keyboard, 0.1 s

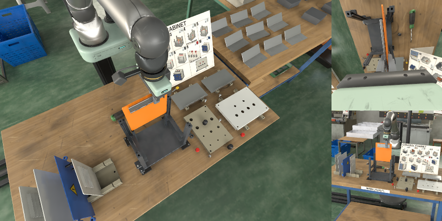R -26 446 285, 0 100 0, -53 0 85, 8. Base. Camera 750, 2 88 47, 100 -2 0

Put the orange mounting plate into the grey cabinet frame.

> d1 f5 w1 x8
